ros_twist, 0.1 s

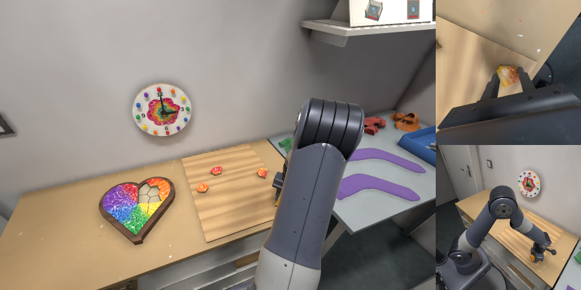R 387 -290 32, -1 1 -100, -76 -65 0, 42. Base. Camera 22 123 710, 73 -26 -63, -34 -94 0

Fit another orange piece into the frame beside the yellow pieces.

twist: {linear: {x: 0.003, y: -0.002, z: 0.031}, angular: {x: 0.00, y: 0.00, z: 0.00}}
gripper: {position: 0.032}
cmd_vel: {linear: {x: 0.000, y: 0.000}, angular: {z: 0.00}}
